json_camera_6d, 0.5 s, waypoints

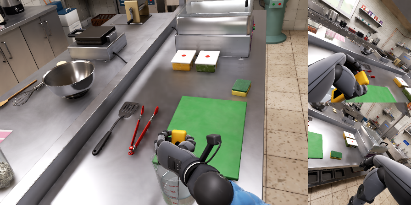R 610 -230 801, 13 81 58, -42 -48 77, 96, tips 17 -13 122, 29 106 124, 6 107 125, -18 107 121. L 66 95 666, 29 -25 92, 96 6 -29, 34, tips 17 -23 123, 26 -73 125, 6 -74 124, -15 -73 121. Camera 660, -13 -81 -58
{"right": {"position": [0.610, -0.230, 0.801], "rotation": [-0.899, 0.342, -0.273, -0.417, -0.482, 0.770], "gripper": 0.096, "thumb": [0.017, -0.013, 0.122], "index": [0.029, 0.106, 0.124], "middle": [0.006, 0.107, 0.125], "ring": [-0.018, 0.107, 0.121]}, "left": {"position": [0.066, 0.095, 0.666], "rotation": [-0.020, -0.966, -0.259, 0.956, 0.058, -0.288], "gripper": 0.034, "thumb": [0.017, -0.023, 0.123], "index": [0.026, -0.073, 0.125], "middle": [0.006, -0.074, 0.124], "ring": [-0.015, -0.073, 0.121]}}

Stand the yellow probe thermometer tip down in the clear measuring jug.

{"right": {"position": [0.610, -0.230, 0.801], "rotation": [-0.900, 0.341, -0.273, -0.417, -0.483, 0.770], "gripper": 0.096, "thumb": [0.017, -0.013, 0.122], "index": [0.029, 0.106, 0.124], "middle": [0.006, 0.107, 0.125], "ring": [-0.018, 0.107, 0.121]}, "left": {"position": [0.066, 0.095, 0.666], "rotation": [-0.020, -0.966, -0.259, 0.956, 0.057, -0.288], "gripper": 0.038, "thumb": [0.017, -0.020, 0.123], "index": [0.026, -0.076, 0.124], "middle": [0.006, -0.076, 0.124], "ring": [-0.015, -0.076, 0.121]}}
